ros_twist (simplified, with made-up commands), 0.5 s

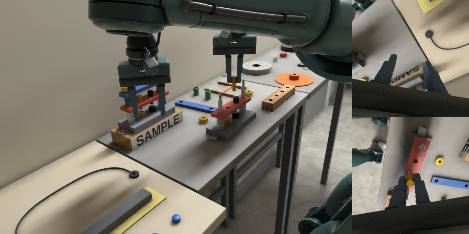R 368 15 159, 0 0 -100, 87 49 0, 16. L 430 289 152, 0 0 -100, 71 71 0, 51. Base. Camera -59 717 456, 61 -65 -45, -75 -66 -7

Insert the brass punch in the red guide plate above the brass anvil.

right_twist: {linear: {x: 0.016, y: 0.025, z: -0.053}, angular: {x: 0.00, y: 0.00, z: 0.00}}
right_gripper: {position: 0.000}
left_twist: {linear: {x: 0.000, y: 0.000, z: 0.000}, angular: {x: 0.00, y: 0.00, z: 0.00}}
left_gripper: {position: 0.051}
cmd_vel: {linear: {x: 0.000, y: 0.000}, angular: {z: 0.000}}
